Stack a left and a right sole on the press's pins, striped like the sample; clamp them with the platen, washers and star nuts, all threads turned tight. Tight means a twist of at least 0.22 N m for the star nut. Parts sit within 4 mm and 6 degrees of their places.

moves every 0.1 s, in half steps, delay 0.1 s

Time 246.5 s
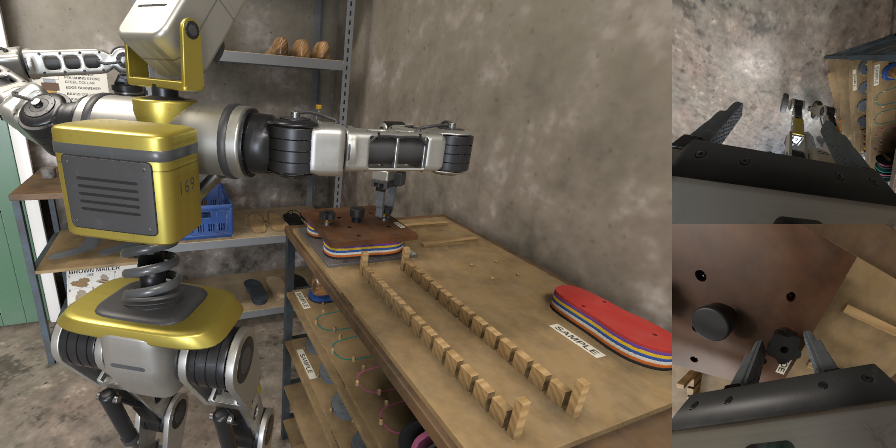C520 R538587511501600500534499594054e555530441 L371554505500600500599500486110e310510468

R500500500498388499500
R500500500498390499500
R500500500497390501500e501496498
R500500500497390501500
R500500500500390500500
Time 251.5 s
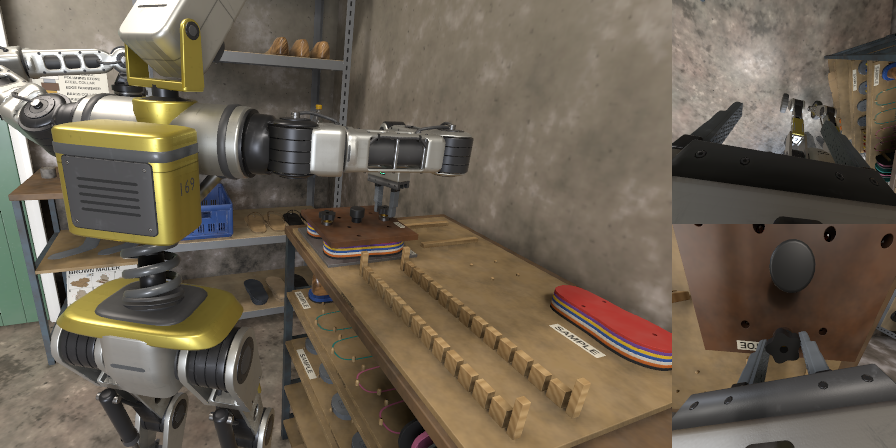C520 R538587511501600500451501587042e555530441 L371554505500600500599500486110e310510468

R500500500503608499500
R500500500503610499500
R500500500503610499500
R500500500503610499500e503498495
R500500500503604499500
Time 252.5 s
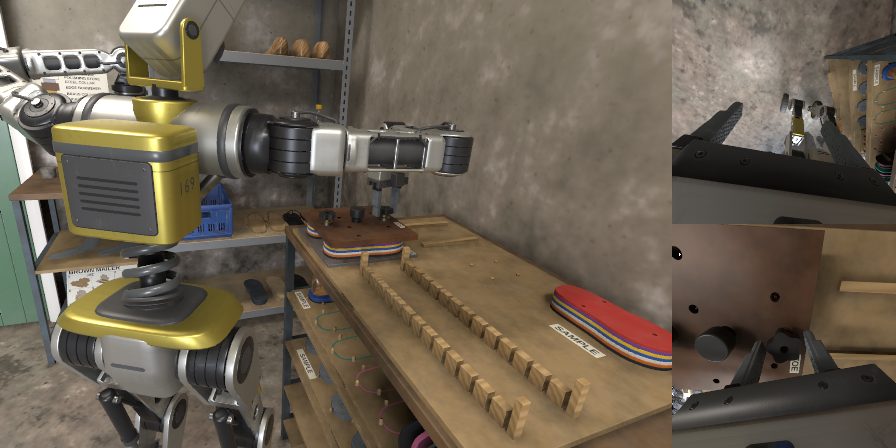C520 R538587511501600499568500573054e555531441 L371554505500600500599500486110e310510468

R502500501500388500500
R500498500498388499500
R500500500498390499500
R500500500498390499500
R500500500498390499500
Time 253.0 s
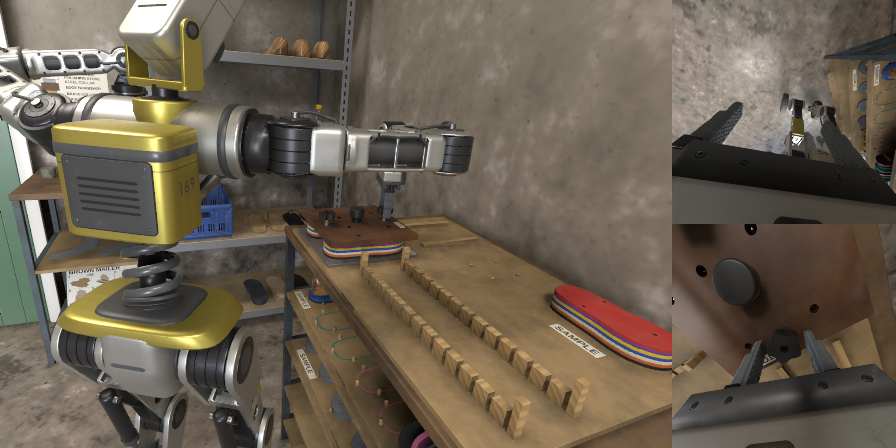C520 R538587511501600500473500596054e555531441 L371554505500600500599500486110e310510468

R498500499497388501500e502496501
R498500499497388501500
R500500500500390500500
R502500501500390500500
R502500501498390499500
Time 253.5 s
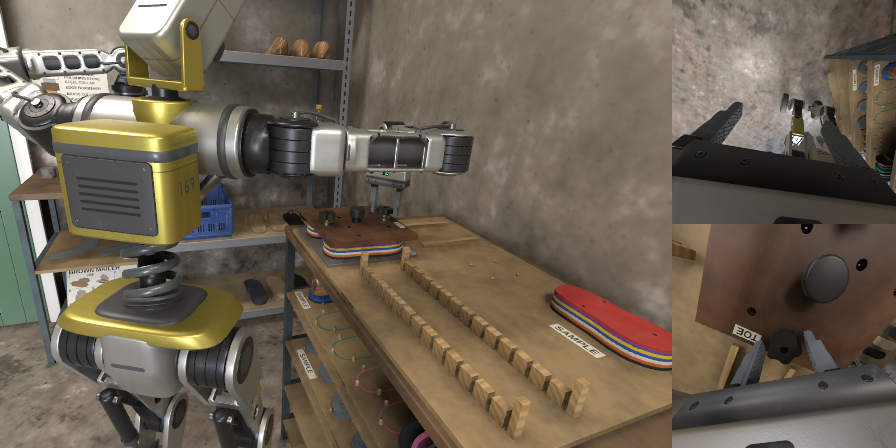C520 R538587511501600500404501527054e555531440 L371554505500600500599500486110e310510468

R499500502498390499500e501496503
R500500500498390499500
R500500500498388499500
R500500500498388499500
R500500500498390499500e502496501
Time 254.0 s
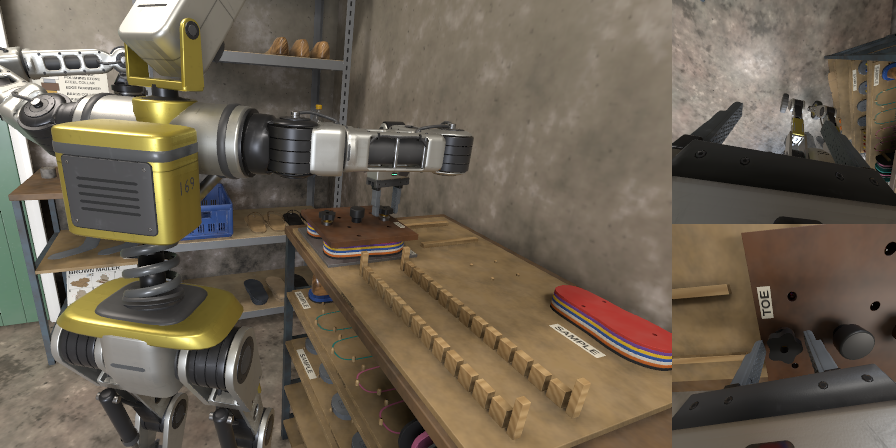C520 R538587511502600500427501432054e555531441 L371554505500600500599500486110e310510468

R500500500497390501500
R500500500497390501500
R500500500500390500500
R500500500500388500500
R500500500498388499500e501496498
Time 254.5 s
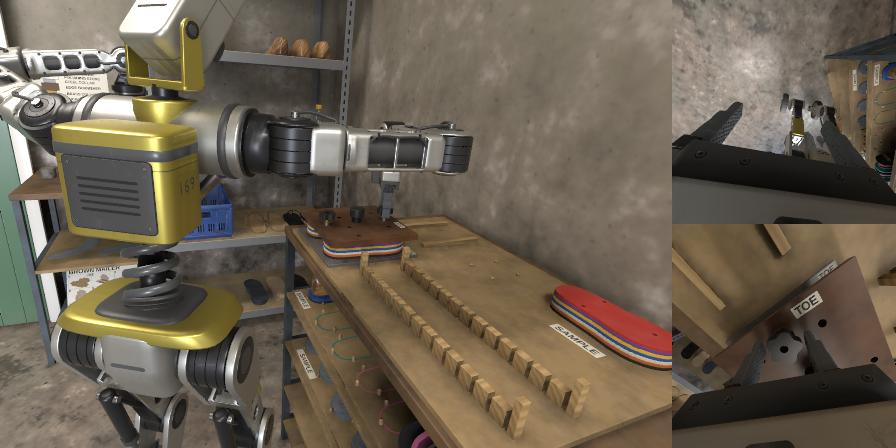C520 R538587511501600500520500402054e555531441 L371554505500600500599500486110e310510468

R500500500498390499500
R500500500500390500500
R500502500497390501500
R500500500498390499500
R500500500500396500500e500494500 Le501500498
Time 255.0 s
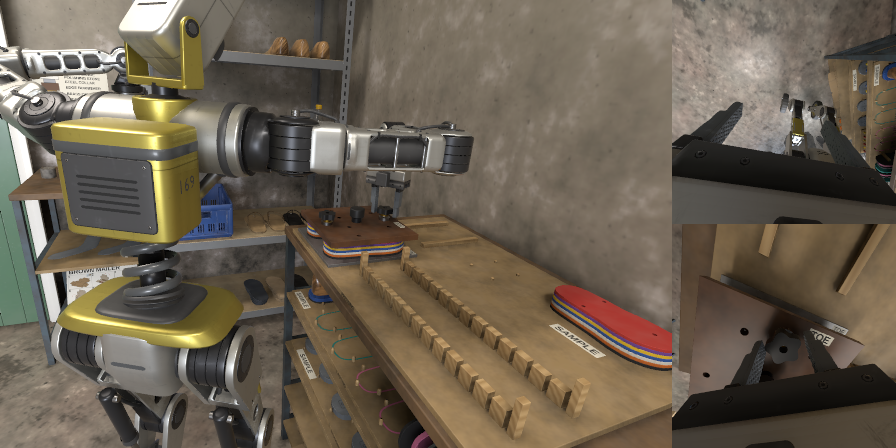C520 R538587511501600500594499466054e555531441 L371554505500600500599500486110e310509468

R501500498500434500500
R500498500500476500500
hold
hold
R500500500500546500460
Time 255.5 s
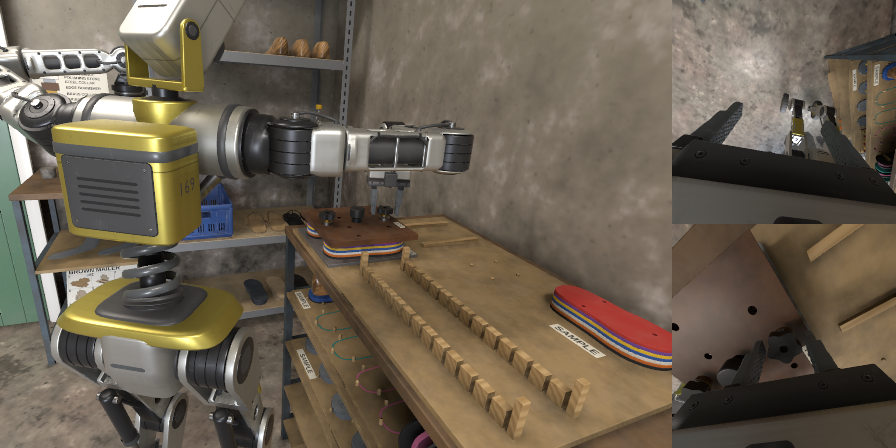C520 R538587511501600500600499506054e555530441 L371554505500600500599500486110e310509468

R500500500500590500460
R500500500502608501460
R500502500502608501490
R500502500502608501490
R500502500502610501490e502496501
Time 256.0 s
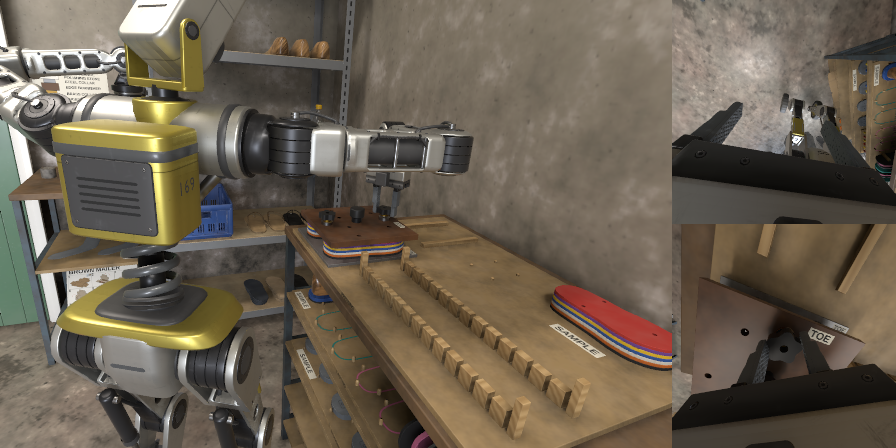C520 R538587511501600500579499438044e555530441 L371554505500600500599500486110e310509468

R500502500502610501500
R500502500503610499500
R500502500503610499500
R500502500503608499500
R500500500503608499500e502496496
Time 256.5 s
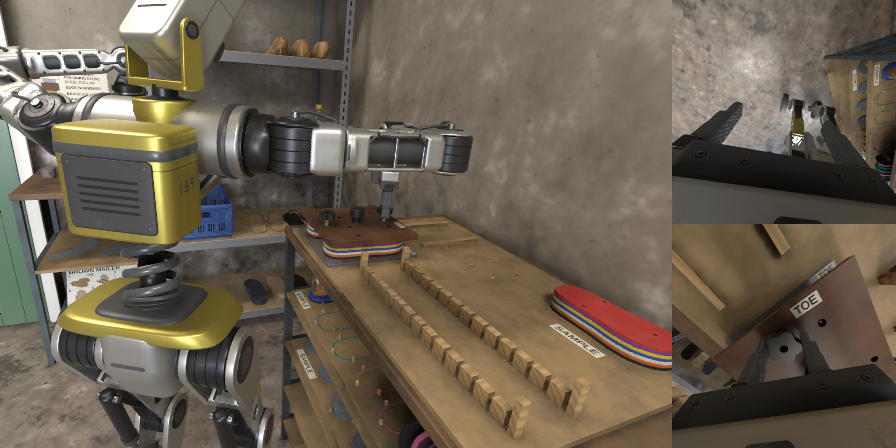C520 R538587511501600499489499401043e555530441 L371554505500600500599500486110e310509468

R500500500503610499500 Le499506502
R500500500503610499500
R501500498503608499500
R501500498504608497500e504494497
R501500498504610497500
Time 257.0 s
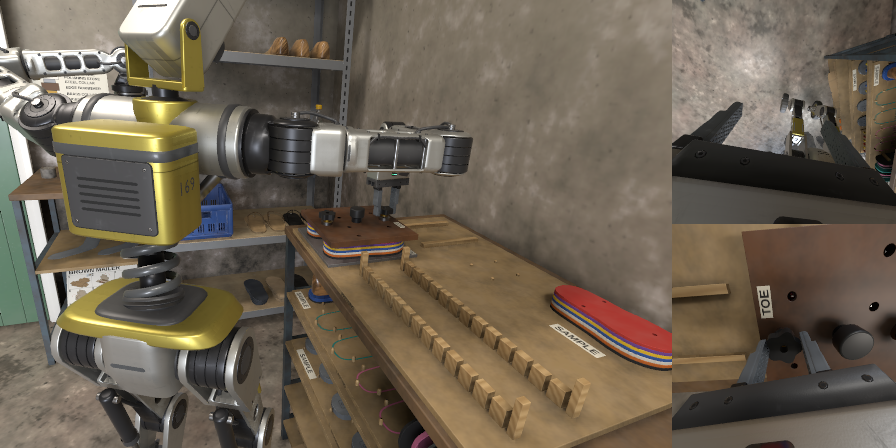C520 R538588511500600499406500465043e555530441 L371554505500600500599500486110e310510468

R501500498503610499500
R501500498501610498500
R501500498501608498500
R501500498501608498500
R500500500500610500500e501496503
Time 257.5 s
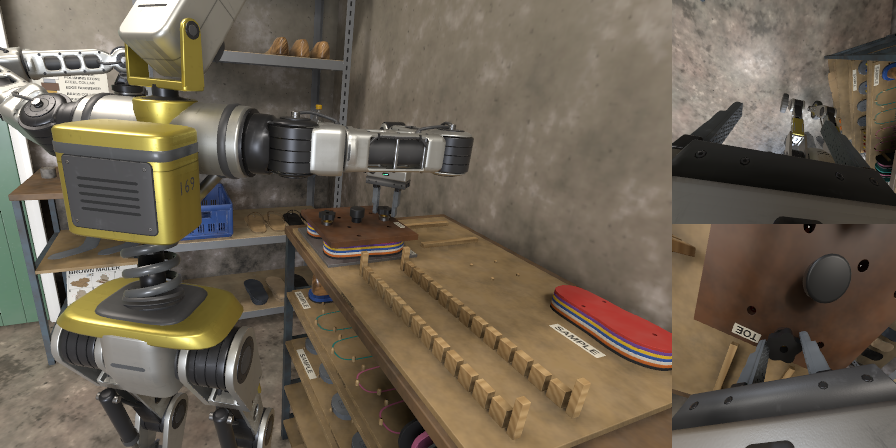C520 R538588511501600500420501561043e555531441 L371554505500600500599500486110e310510468

R500500500500610500500
R500500500502610501500
R500500500503610499500
R500500500503608499500
R500500500503608499500e502496496
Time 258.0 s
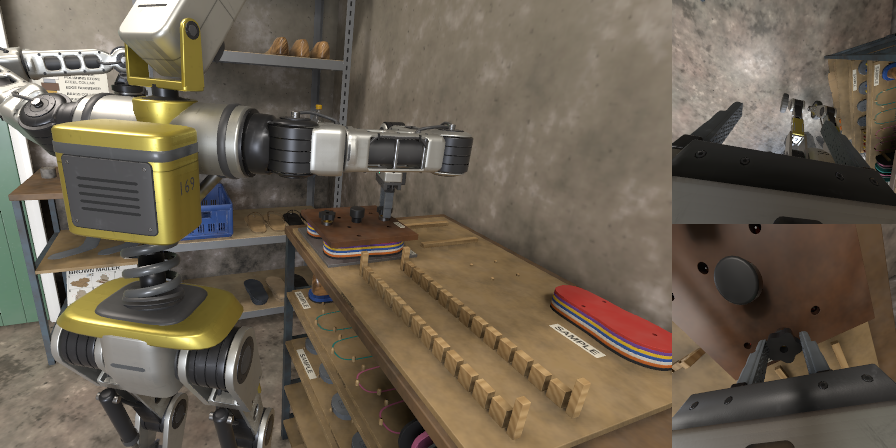C520 R538588511501600499510501600043e555531441 L371554505500600500599500486110e310510468

R500500500503610499500
R500500500503604499500
R500500500503574499500
R500500500503532499511
R500500500503472499500
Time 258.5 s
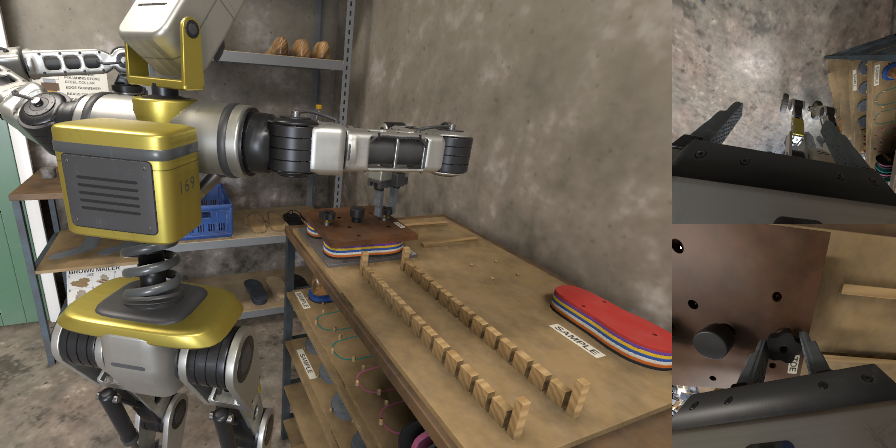C520 R538588511500600499580500560048e555531441 L371554505500600500599500486110e310510468

R500500500501418498500
R500500500501394498500e503494499
R500500500498390499500
R500500500498390499500
R500500500498388499500
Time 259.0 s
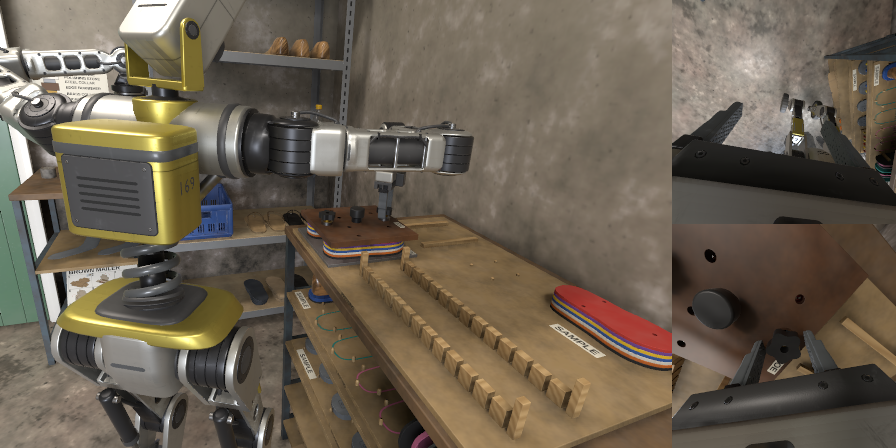C520 R538588511502600500514500599054e555530441 L371554505500600500599500486110e310510468

R500500500497388501500
R500500500497390501500e501496503
R500500500500390500500
R500500500500390500500
R500500500498390499500
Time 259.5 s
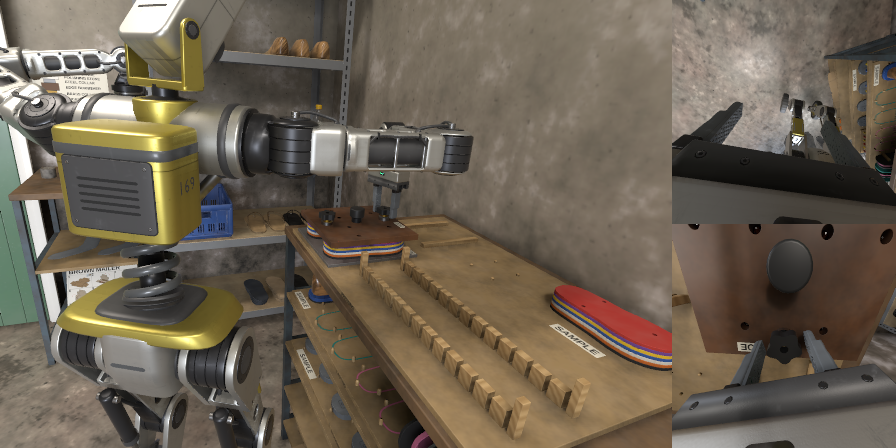C520 R538588511501600500422501563054e555530441 L371554505500600500599500486110e310510468

R500500500498388499500
R500500500497388501500e501496503
R500500500497390501500
R499500502500390500500
R500500500500390500500
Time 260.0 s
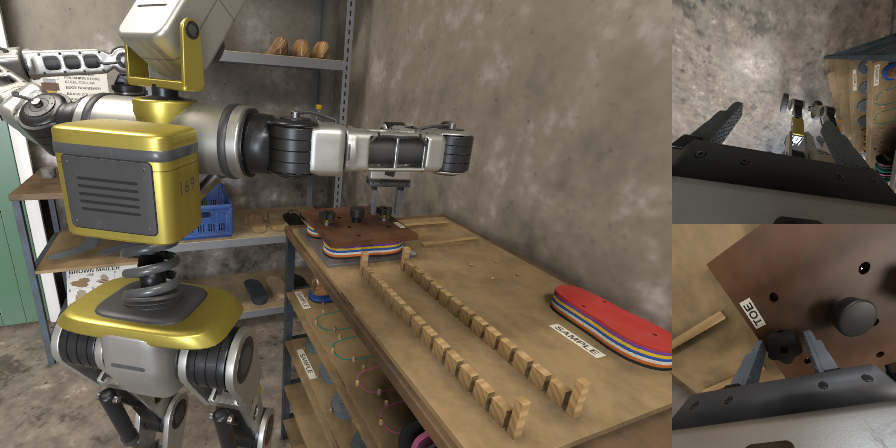C520 R538588511501600500403501476054e555530441 L371554505500600500599500486110e310510468

R501500498498390499500
R500500500498390499500e501496503
R499500502498388499500
R502500501500388500500
R502500501500390500500
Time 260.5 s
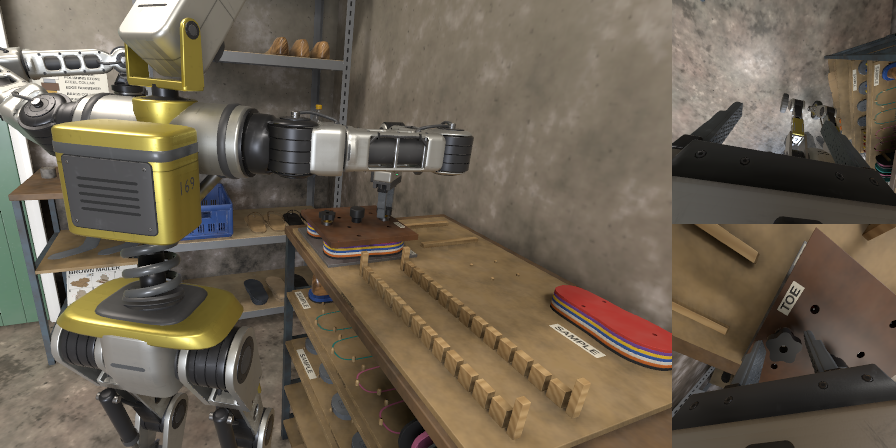C520 R538588511501600500470500405054e555530441 L371554505500600500599500486110e310510468

R500500500498390499500
R498500499498388499500e501496503
R500500500498390499500
R500500500500390500500
R500500500497390501500
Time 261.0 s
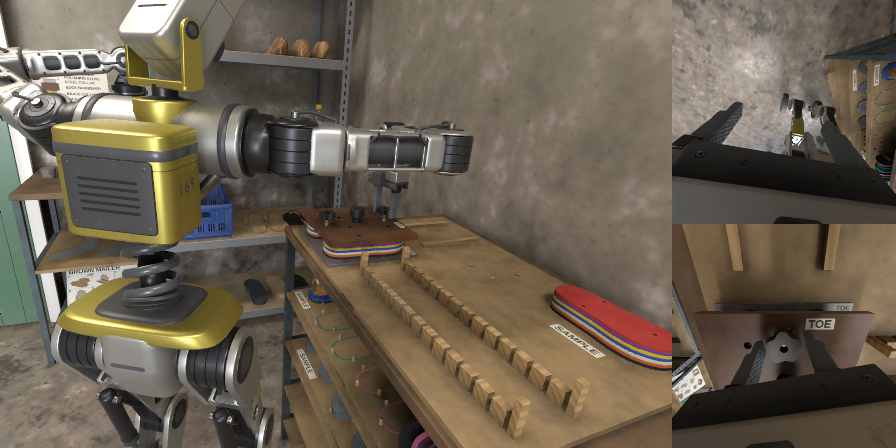C520 R538588511502600500566499425054e555530441 L371554505500600500599500486110e310510468

R500500500498390499500e502496501
R500500500500396500500
R500500500500434500500
R500500500500476500500
hold
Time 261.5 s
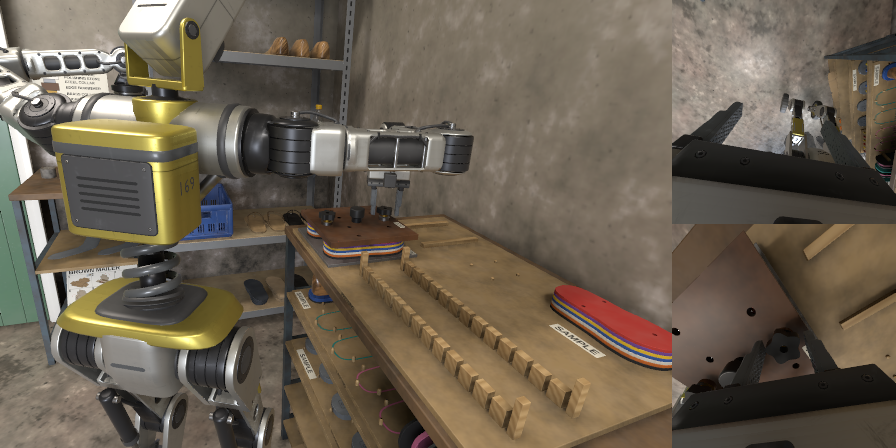C520 R538588511501600500600499505054e555530441 L371554505500600500599500486110e310510468

hold
R500500500500546500460
R500500500500590500460
R500500500500608500460
R500500500502608501490e501496498
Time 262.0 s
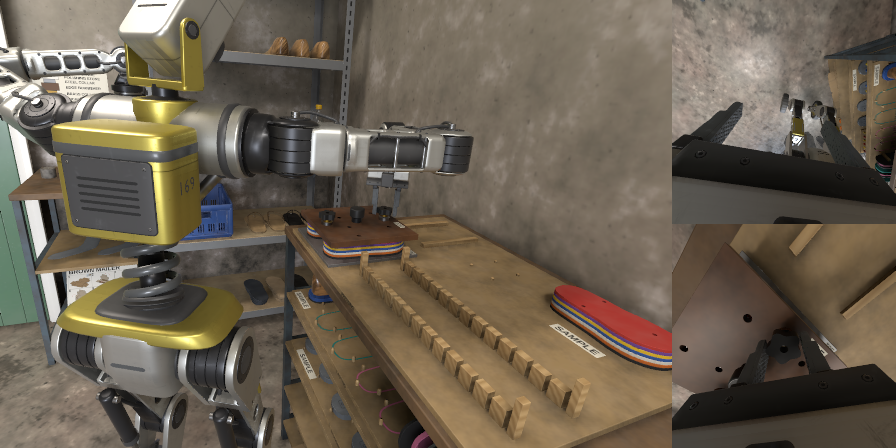C520 R538588511501600500593499464044e555531441 L371554505500600500599500486110e310510468

R500500500502608501490
R500500500502610501490
R500500500502610501500
R500500500503610499500
R500500500503608499500e502496496
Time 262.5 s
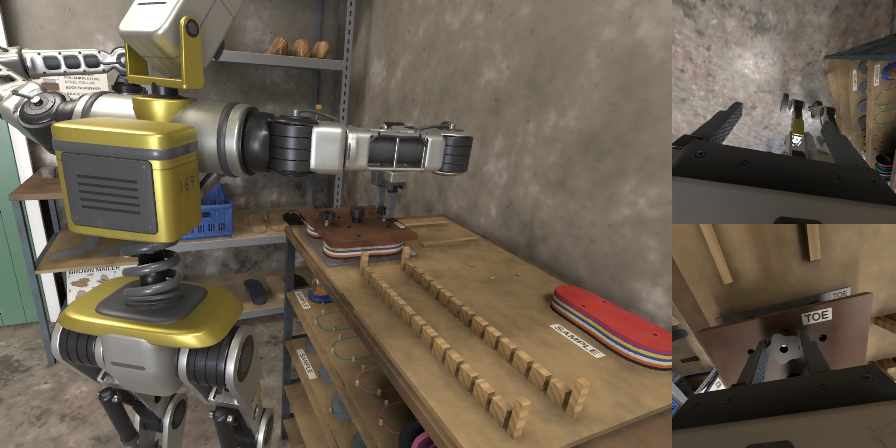C520 R538588511501600499520499402044e555531441 L371554505500600500599500486110e310510468

R500500500503608499500
R500500500504610500500
R500500500504610500500
R500500500503608499500
R500500500503608499500e501494498 Le501500498
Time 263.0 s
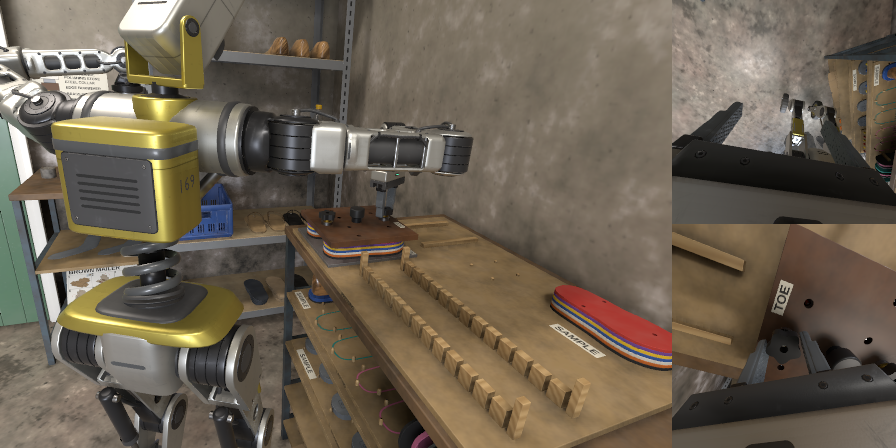C520 R538588511500600499428500431044e555531441 L371554505500600500599500486110e310509468

R500500500504610497500
R501500498502610496500
R501500498501610498500
R501500498501608498500
R500500500501608498500
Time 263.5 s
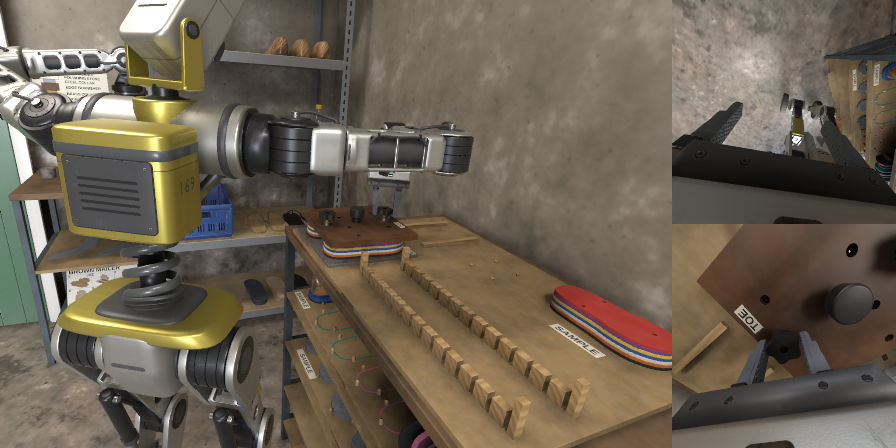C520 R538588511500600500403500525044e555531441 L371554505500600500599500486110e310509468

R500500500501610498500e501496503
R500500500501610498500
R500500500501610498500
R500500500501608498500
R500500500503608499500
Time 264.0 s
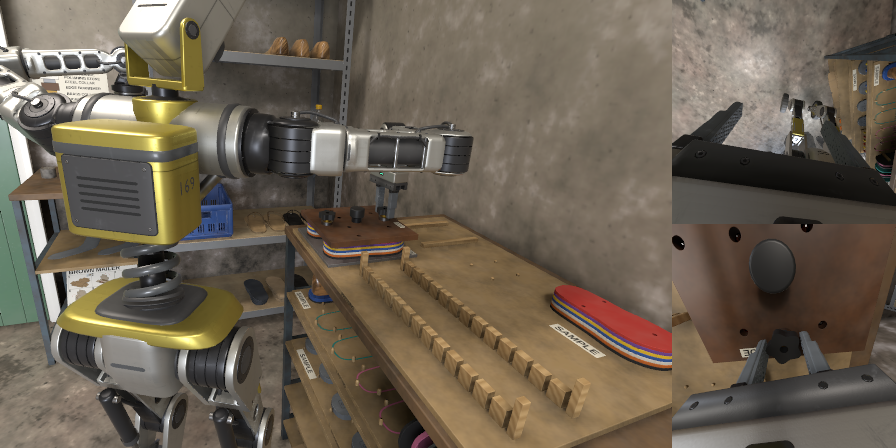C520 R538588511501600500469501595044e555531441 L371554505500600500599500486110e310509468

R500500500503610499500e501496498
R500500500503610499500 Le499506502
R500500500503610499500
R500500500503604499500e502500496
R500500500503574499500
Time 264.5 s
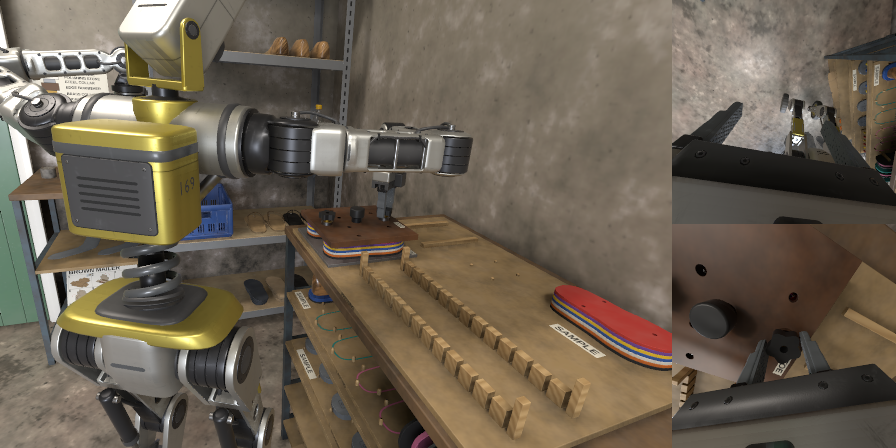C520 R538588511501600499564500577044e555531441 L371555505500600500599500486110e310510468

R500500500503532499510
R500500500503472499500
R500500500501418498500
R502500501501394498500
R500500500500390500500e503494499
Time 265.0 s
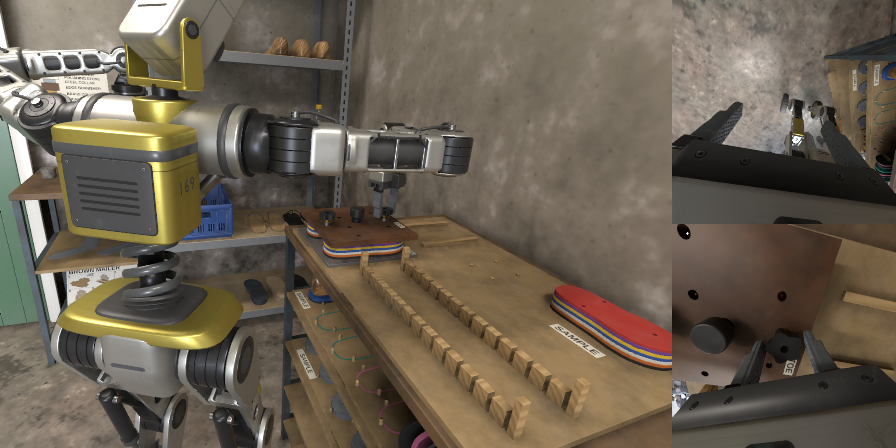C520 R538588511501600500552499586054e555531441 L371554505500600500599500486110e310510468

R500500500498390499500
R500500500498388499500
R500500500498388499500
R500500500497390501500
R500500500497390501500
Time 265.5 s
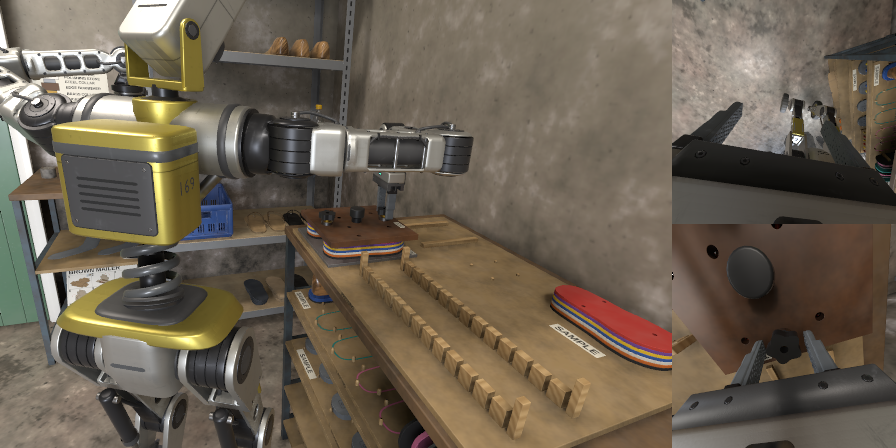C520 R538588511502600500463500593054e555531441 L371554505500600500599500486110e310510468

R500500500500390500500e502494501
R500500500500390500500
R500500500498388499500
R500500500498388499500
R500500500498390499500
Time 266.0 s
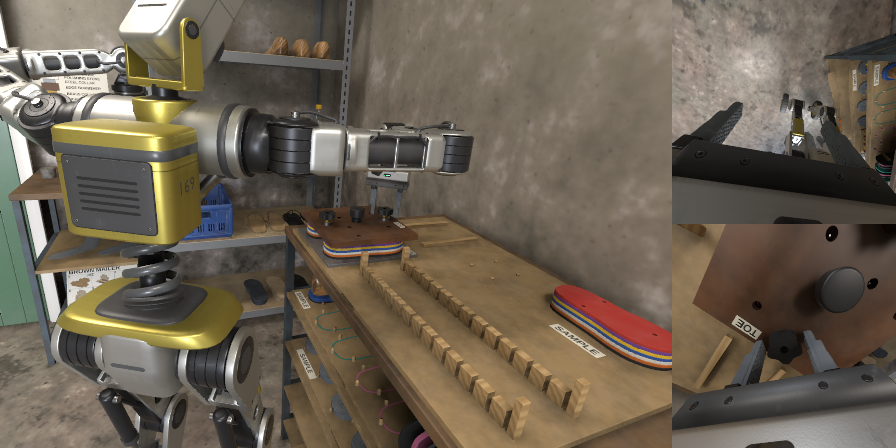C520 R538588511501600500400501506054e555530441 L371554505500600500599500486110e310510468

R500500500498390499500
R500500500498390499500e501496503
R500500500497390501500
R500500500499388502500
R500500500500388500500
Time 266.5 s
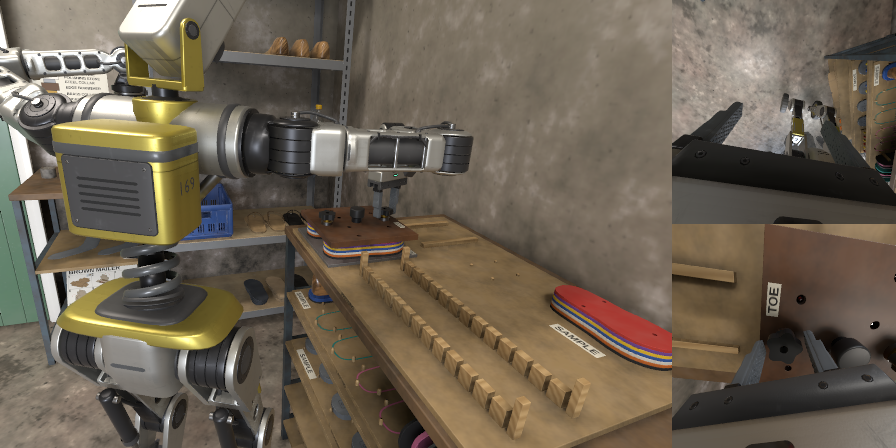C520 R538588511501600500434501425054e555530441 L371554505500600500599500486110e310510468

R500500500498390499500e501496503
R500500500498390499500
R500500500500390500500
R500500500500390500500
R500500500498388499500
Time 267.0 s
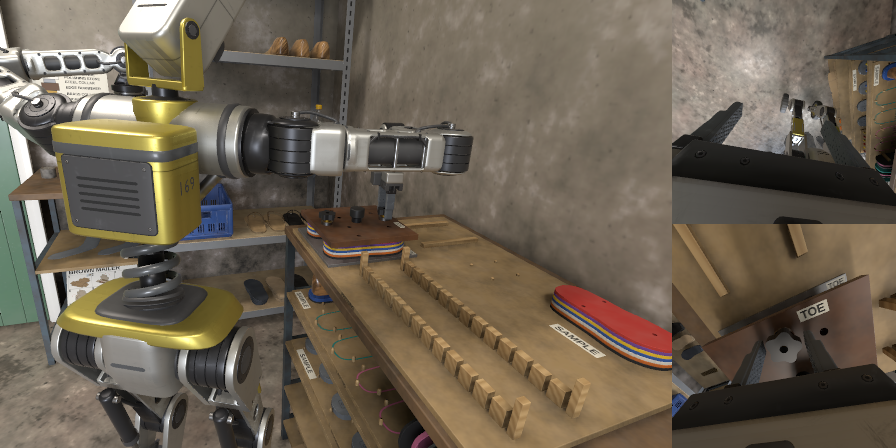C520 R538588511501600500531500405054e555530441 L371554505500600500599500486110e310510468

R500500500498388499500e501496503
R500500500498390499500
R500500500498390499500
R500500500497396501500
R500500500499434502500
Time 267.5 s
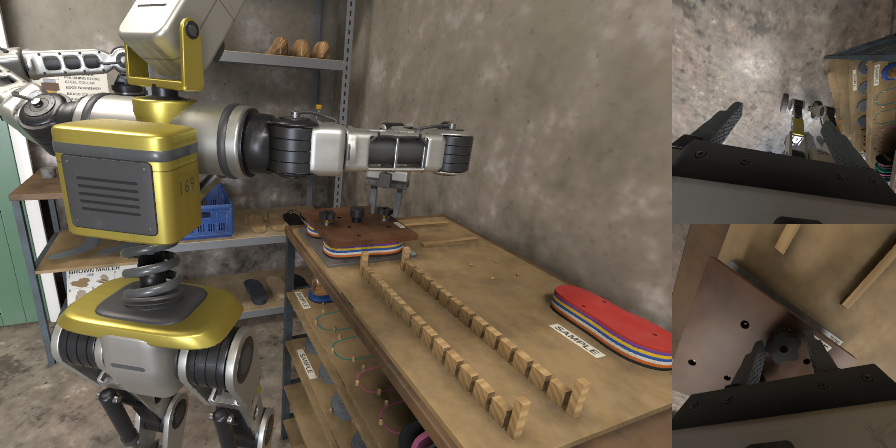C520 R538588511502600500599498487054e555530441 L371554505500600500599500486110e310510468

hold
hold
hold
R500500500500500500460
R500500500500500500460
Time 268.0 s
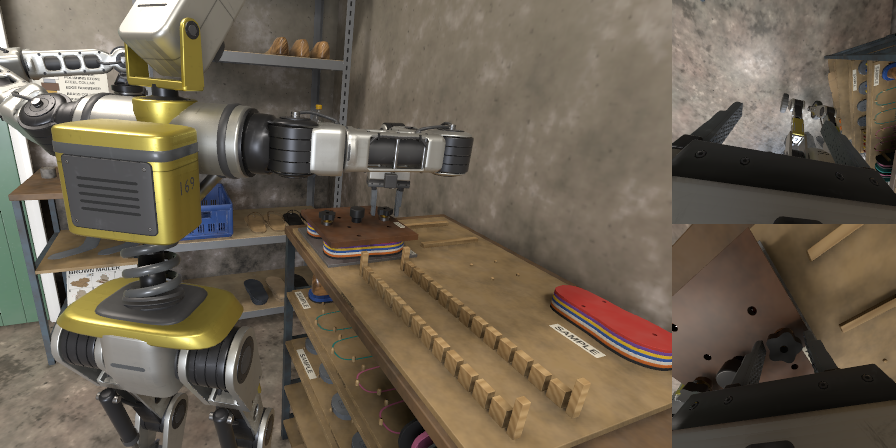C520 R538588511501600500600499506044e555531441 L371554505500600500599500486110e310510468

R500500500500500500460
R500500500500500500490
R500500500500524500490
R500500500500568500490e502494501
R500500500503598499500
R500500500503608499500
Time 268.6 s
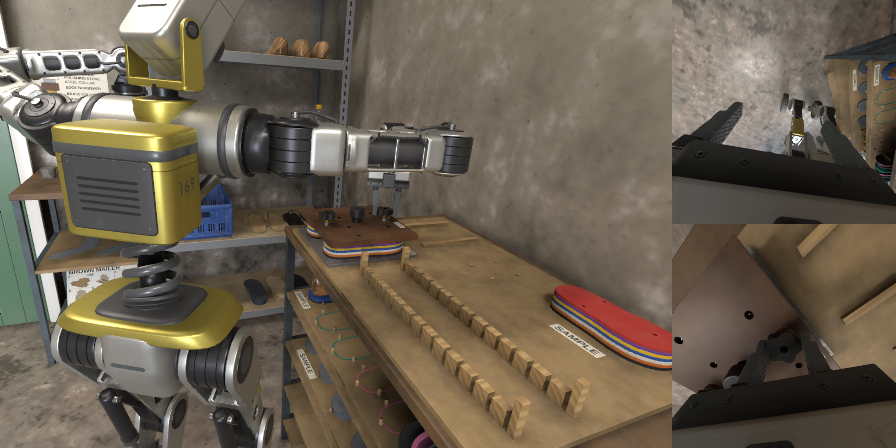C520 R538588511501600500599499483044e555530441 L371554505500600500599500486110e310510468

R500500500502610501500
R500500500502610501500
R500500500502610501500e501496498
R500500500502610501500
R500500500503610499500
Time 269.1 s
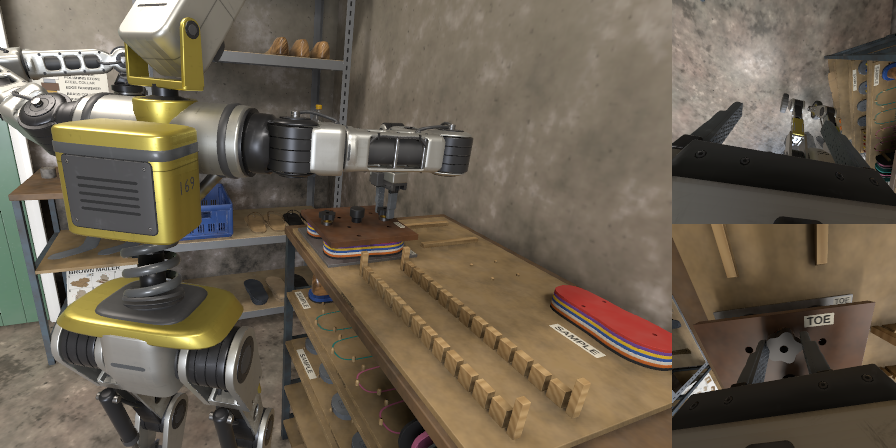C520 R538588511501600499529499404044e555530441 L371554505500600500599500486110e310510468

R502500501503610499500
R502500501504610500500
R500500500504610500500e503498495
R501500498503610499500
R501500498503610499500
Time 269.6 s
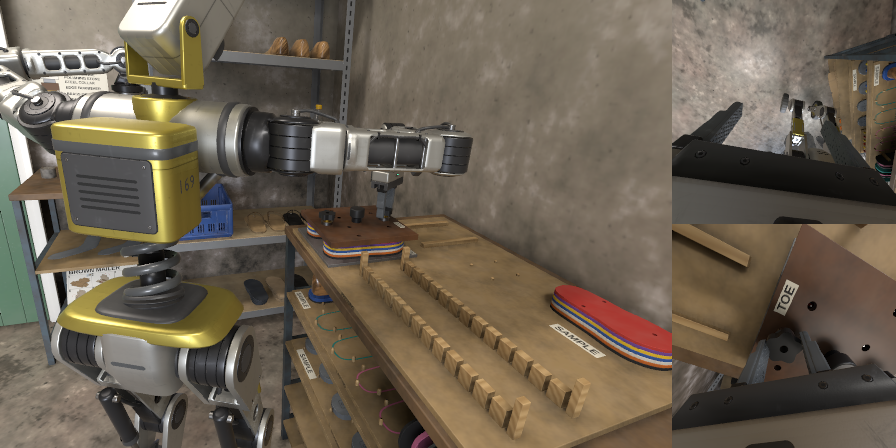C520 R538588511501600499434500425044e555530441 L371554505500600500599500486110e310510468

R501500498503610499500
R501500498501610498500e501496498 Le500502500
R501500498501610498500
R501500498501610498500
R501500498501610498500
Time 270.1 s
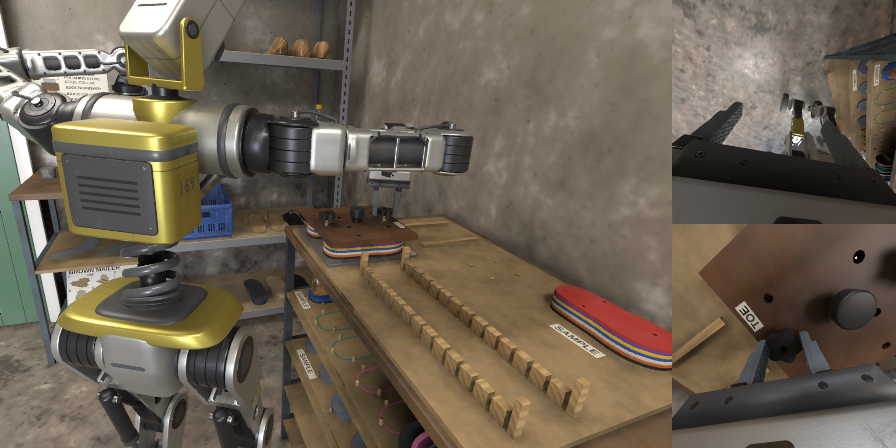C520 R538588511500600500401500517044e555531441 L371554505500600500599500486110e310510468

R501500498501610498500
R501500498501610498500e501496503
R501500498501610498500
R500500500501604498500
R500500500501590498500
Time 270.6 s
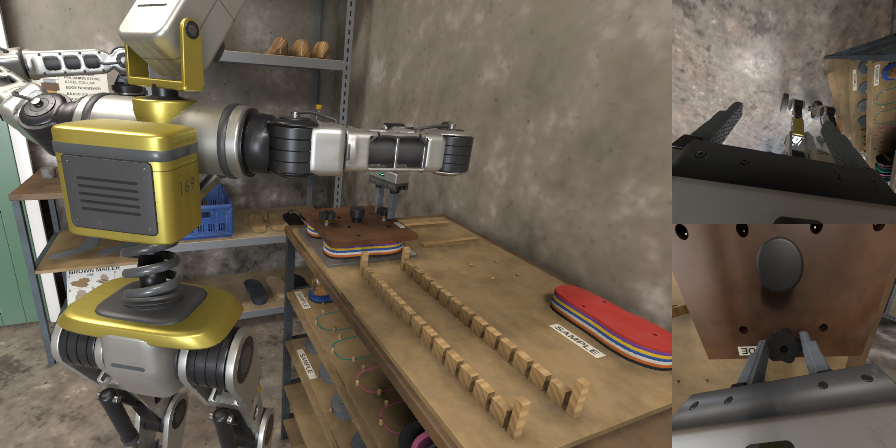C520 R538588511501600500462500593044e555531441 L371554505500600500599500486110e310510468

R500500500500578500500
R500500500502576501500
R500500500500562500500
R500500500500534500490
R500500500500512500490
